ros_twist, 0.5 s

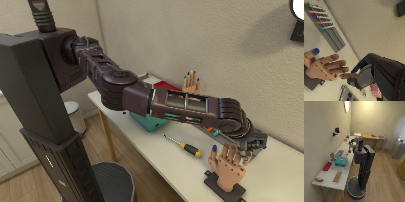R 28 -766 219, -14 -31 -94, 91 -42 0, 6, tips 13 24 104, 13 48 106, 5 37 55, -8 36 48, -18 35 44. Base. Camera -392 -681 644, 73 40 -56, 46 -89 -4

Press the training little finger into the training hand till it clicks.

twist: {linear: {x: 0.002, y: 0.002, z: -0.005}, angular: {x: 0.00, y: 0.00, z: 0.00}}
gripper: {position: 0.000}
thumb: {thumb_x: 0.000, thumb_y: 0.000, thumb_z: 0.000}
index: {index_x: 0.000, index_y: 0.000, index_z: 0.000}
middle: {middle_x: 0.000, middle_y: 0.000, middle_z: 0.000}
ring: {ring_x: 0.000, ring_y: 0.000, ring_z: 0.000}
little: {little_x: 0.000, little_y: 0.000, little_z: 0.000}
cmd_vel: {linear: {x: 0.000, y: 0.000}, angular: {z: 0.000}}
